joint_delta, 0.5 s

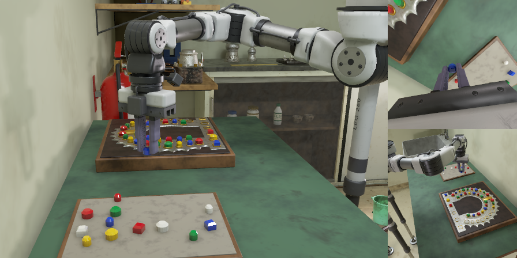R joints 61 100 -90 113 99 -86 0, 696 -32 99, 1 0 -100, -79 62 -1, 19. Torso joints 596. Base. Camera 743 753 364, -17 -94 -28, -98 18 1

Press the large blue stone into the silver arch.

R622494496447495490345481 B500500500
